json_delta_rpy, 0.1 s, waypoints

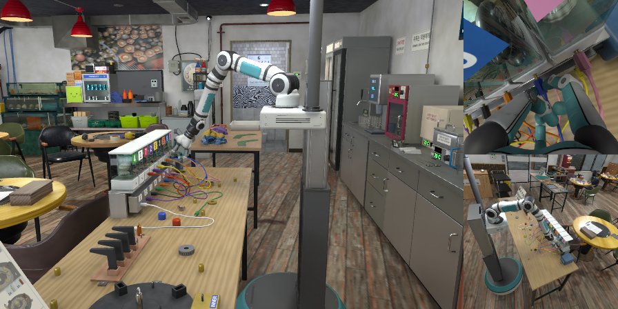R 701 -253 970, 61 6 -79, -78 -8 -62, 39, tips 0 28 100, 13 1 143, 16 22 108, -16 22 108, -14 0 144. Base. Camera 93 1765 1418, 12 -97 -21, -99 -12 -1

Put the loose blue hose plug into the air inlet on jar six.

{"arm": {"position": {"x": 3.2, "y": 0.2, "z": 0.9}, "rotation": {"roll": 0.1, "pitch": 0.0, "yaw": 0.0}, "grip": 0.24, "thumb": {"thumb_x": 0.0, "thumb_y": -0.5, "thumb_z": -1.0}, "index": {"index_x": -14.6, "index_y": -0.1, "index_z": -8.0}, "middle": {"middle_x": -0.5, "middle_y": 0.0, "middle_z": 0.7}, "ring": {"ring_x": 0.1, "ring_y": 0.3, "ring_z": 0.3}, "little": {"little_x": 15.4, "little_y": -0.1, "little_z": -8.7}}, "base": {"forward": 0.6, "left": -0.2, "turn_left": 0.0}}
